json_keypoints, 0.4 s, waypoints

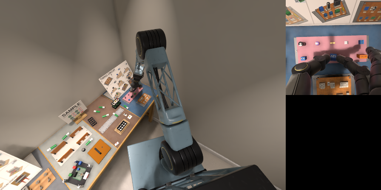R 797 78 85, 24 15 -96, 60 -80 2, 14, tips 0 -20 176, 30 95 176, 0 17 178, -30 95 176. Base. Camera 14 182 925, 62 -16 -77, -26 -97 0
{"arm": {"points": [768.2, 60.4, 200.0, 786.5, 92.0, 84.4, 807.0, 64.6, 85.2], "thumb": [0.0, -20.3, 175.7], "index": [30.3, 95.1, 176.4], "middle": [0.0, 17.2, 177.7], "ring": [-30.3, 95.2, 175.6]}, "base": [0.0, 0.0, 0.000]}

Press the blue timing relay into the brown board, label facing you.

{"arm": {"points": [796.2, 20.0, 179.3, 851.6, 73.7, 86.8, 865.1, 58.4, 88.3], "thumb": [0.0, -14.2, 173.7], "index": [30.3, 95.3, 176.4], "middle": [0.0, 7.0, 173.9], "ring": [-30.3, 95.3, 175.5]}, "base": [-0.1, 0.0, 0.000]}
